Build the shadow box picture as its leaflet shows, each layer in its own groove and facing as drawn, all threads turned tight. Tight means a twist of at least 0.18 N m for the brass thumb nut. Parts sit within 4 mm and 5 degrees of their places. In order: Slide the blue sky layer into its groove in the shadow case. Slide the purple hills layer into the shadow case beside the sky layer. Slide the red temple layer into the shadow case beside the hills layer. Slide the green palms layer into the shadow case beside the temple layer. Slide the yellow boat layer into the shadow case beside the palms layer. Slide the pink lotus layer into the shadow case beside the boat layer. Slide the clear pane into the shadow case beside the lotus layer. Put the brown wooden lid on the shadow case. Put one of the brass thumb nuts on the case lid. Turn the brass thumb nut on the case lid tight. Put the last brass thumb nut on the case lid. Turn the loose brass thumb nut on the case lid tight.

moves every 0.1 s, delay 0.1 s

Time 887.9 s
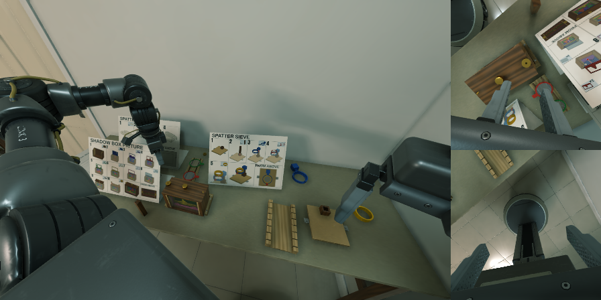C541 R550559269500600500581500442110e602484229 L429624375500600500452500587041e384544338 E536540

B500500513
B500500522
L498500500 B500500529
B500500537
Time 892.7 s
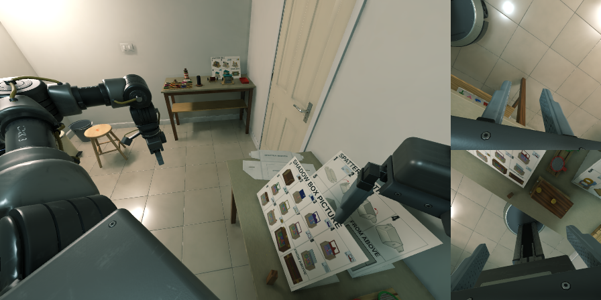C541 R550559269500600500581500442110e601484229 L429624375500600500452500587041e383544337 E536540

B499500486
B500500477
L503500501 B500500469
L504500502 B500500462
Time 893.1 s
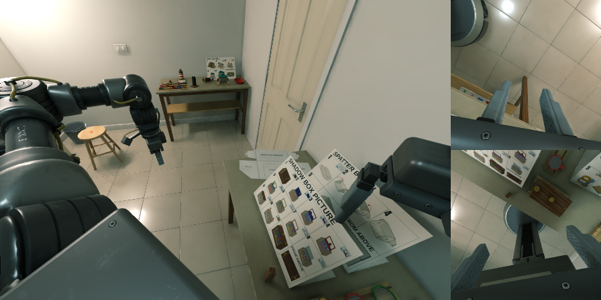C541 R551559269500600500581500442110e603484230 L429624375500600500452500587041e385544338 E536540

B500500456
B500500449
B500500443
B500500438
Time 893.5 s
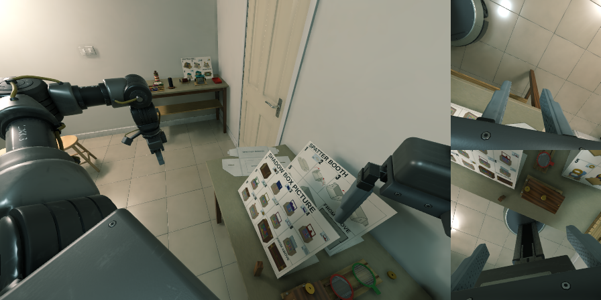C541 R551559269500600500581500442110e602484229 L429624375500600500452500587041e384544338 E536540

R501500499 B500500433
L502500500 B500500429
B500500424
R501500499 B500500422
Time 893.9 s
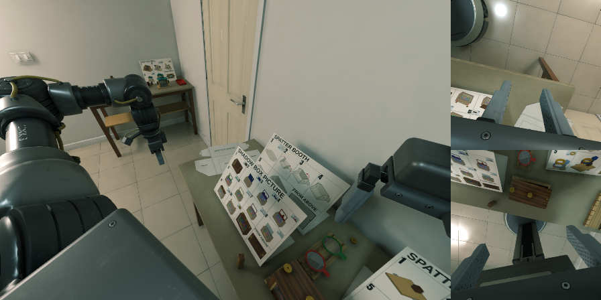C541 R551559269500600500581500442110e602484229 L430624375500600500452500587041e384544338 E536540

B500500421
B500500418
B500500419
B500500419
